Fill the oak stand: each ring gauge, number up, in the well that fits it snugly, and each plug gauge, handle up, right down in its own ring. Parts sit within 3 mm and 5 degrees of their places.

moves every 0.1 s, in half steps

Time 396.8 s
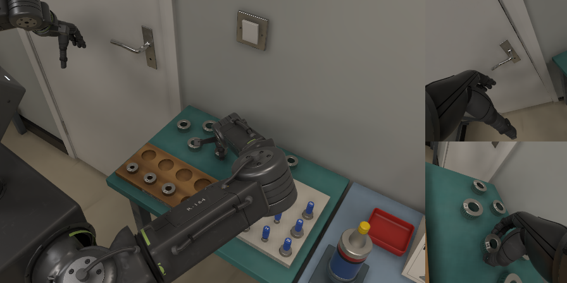C546 R505706439500600500496500600036t512513605i520562606m505562606r492534555l482533550e521628350 L407644470500600499474499403081t513510603i518411604m503410605r489410602l476412586e328611428

Rt500499500i500494500m500494500
Ri500497500m500499499
Rt501507499i500498499m500497498
Rt501516498i500497499m500496498r500500498l500500498
Rt502520497i499495499m500493498
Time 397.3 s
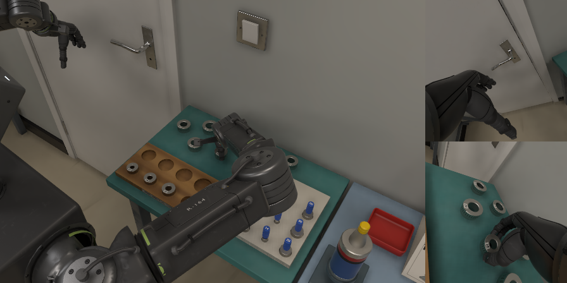C546 R505705439500600500496500600033t513514605i520560605m505560605r492534555l482533549e521628350 L407644470500600499474499403081t513510603i518411604m503410605r489410602l476412586e328611428

R500496494t501517497i499493499r500500497l501500498
R496484487i499491498m500490497l501500498
R487472473499498499500r500500498
R472464446496496499500r500500498l500500498
R459464419494494500500e520456455
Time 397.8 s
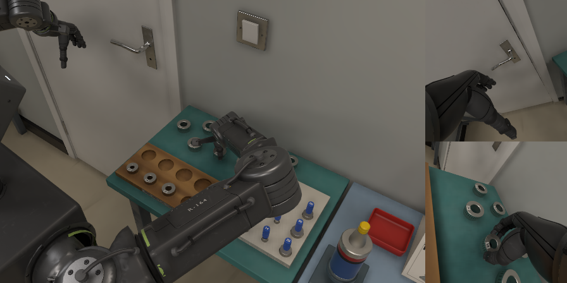C546 R504702435500600499495501600032t513515605i520559605m506560606r492534551l482533546e522625347 L407644470500600499474499403081t513510603i518411604m503410605r489410602l476412586e328611428

R449470398492492500500i499492498r500500498l500500498e523456443
R445476391492492500500e523464441
R442484385492492500500r500500498l500501498e521474439
R441488387492492500500e521482439
R441492387492492500500e520488441
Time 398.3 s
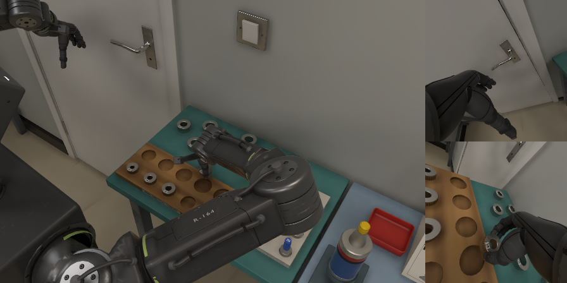C546 R493697414501600495490505599032t513515605i520559605m506559606r492533549l482534544e527618334 L407644470500600499474499403081t513510603i518411604m503410605r489410602l476412586e328611428

R443496390492492500500m499491497r500501499l500501499e516494448
R452504404492494500500e513500459
R462510425493494501500e510506470
R476512453e504506487
Rr499501499
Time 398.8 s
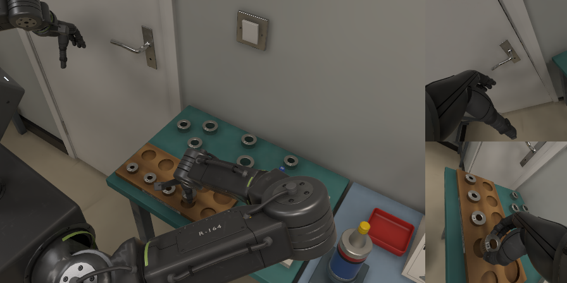C546 R484698396502600491486509599032t513515605i520559605m505559606r492534548l482535543e530618325 L407644470500600499474499403081t513510603i518411604m503410605r489410602l476412586e328611428

hold
hold
hold
R499506499499500499500
R499512499
R499514499500500497500
